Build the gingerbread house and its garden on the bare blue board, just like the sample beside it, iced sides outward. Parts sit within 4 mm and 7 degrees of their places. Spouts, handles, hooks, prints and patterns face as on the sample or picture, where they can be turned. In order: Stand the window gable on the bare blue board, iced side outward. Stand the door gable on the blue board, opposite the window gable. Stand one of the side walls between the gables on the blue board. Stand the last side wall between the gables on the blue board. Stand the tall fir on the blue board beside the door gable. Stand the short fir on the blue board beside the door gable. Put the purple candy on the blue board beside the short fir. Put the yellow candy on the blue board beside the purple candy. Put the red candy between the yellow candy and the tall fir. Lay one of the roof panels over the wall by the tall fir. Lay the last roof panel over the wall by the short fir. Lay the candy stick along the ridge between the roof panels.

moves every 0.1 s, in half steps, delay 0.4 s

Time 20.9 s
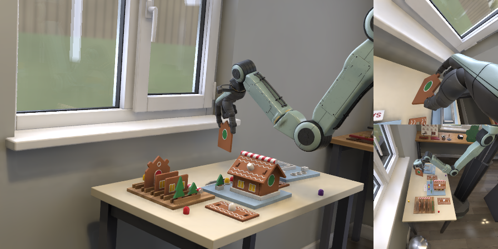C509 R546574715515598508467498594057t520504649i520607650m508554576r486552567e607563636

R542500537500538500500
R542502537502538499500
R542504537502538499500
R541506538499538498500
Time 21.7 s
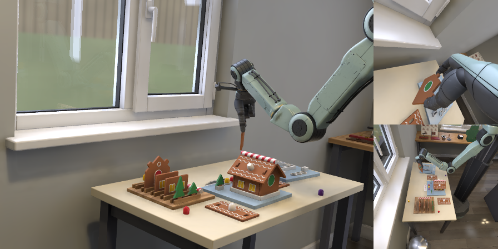C509 R564575731517598498522498598057t520504649i520607650m508554576r486552567e604558644

R546512545502538499500
R550518549502536499500t501510501
R557524555500532500500
R561526557500528500500
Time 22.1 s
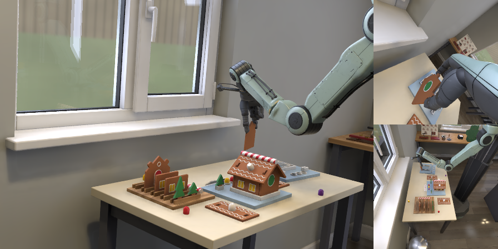C509 R574577740516598493553498585057t520504649i520607650m508554576r486552567e603552654

R553526550500520500500
R541524540502510499500
R527520525
R515518513
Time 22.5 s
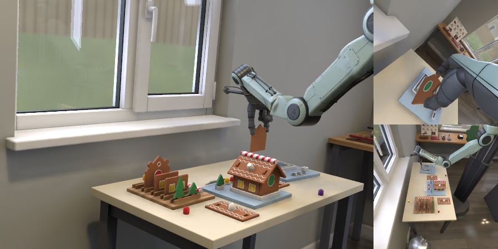C509 R587582752514598489572498569057t520504649i520607650m508554576r486552567e604546664

R504514505
R501510502
R500508500
hold
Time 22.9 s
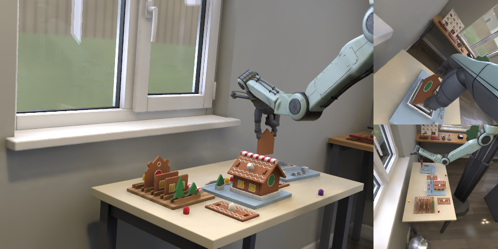C509 R593587758514598488576497565057t520504649i520607650m508554576r486552567e607544668

hold
R500500500
hold
hold
